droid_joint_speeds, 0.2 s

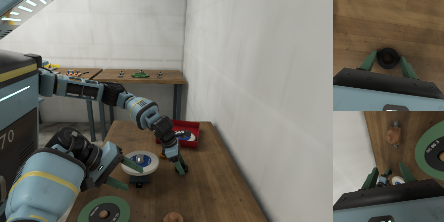R joints 76 36 -79 133 24 -89 -15, 439 -78 166, 74 19 -65, -62 -17 -76, 59. L joints 84 27 -92 72 -120 58 46, 628 170 17, 43 -6 -90, -14 -99 0, 65. Torso joints 505. Camera 499 -568 572, 7 93 -37, 100 -6 3

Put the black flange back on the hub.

[0.00, 0.00, 0.00, 0.00, 0.00, 0.00, 0.00, 0.47, 0.00, 0.00, 0.00, 0.00, 0.00, 0.00, 0.00, 0.57, 0.000]
